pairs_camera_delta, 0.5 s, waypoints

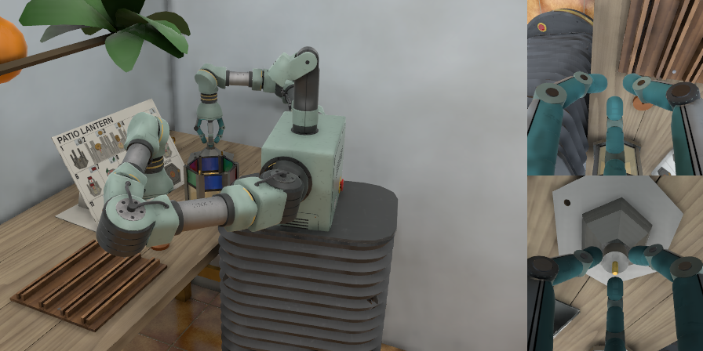R -194 -127 2084, -1 90 43, 92 17 -35, 31, tips 0 -23 147, 21 12 147, -21 12 147. L -258 119 1367, -1 90 43, -97 9 -21, 19, tips 0 18 146, 15 -9 146, -14 -9 147. Base. Camera 854, 1 -90 -43

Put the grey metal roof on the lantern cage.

R: position x=+0 y=+11 z=+6 rotation rx=+0.0 ry=-0.1 rz=+0.1 grip=-26 thumb thumb_x=+0 thumb_y=+28 thumb_z=-16 index index_x=-34 index_y=-20 index_z=-24 middle middle_x=+33 middle_y=-19 middle_z=-22 | L: position x=+0 y=+0 z=+0 rotation rx=+0.1 ry=+0.0 rz=+0.0 grip=+1 thumb thumb_x=+0 thumb_y=+0 thumb_z=+0 index index_x=+0 index_y=+0 index_z=+0 middle middle_x=+0 middle_y=+0 middle_z=+0 | base forward=+0 left=+0 turn_left=+0.0
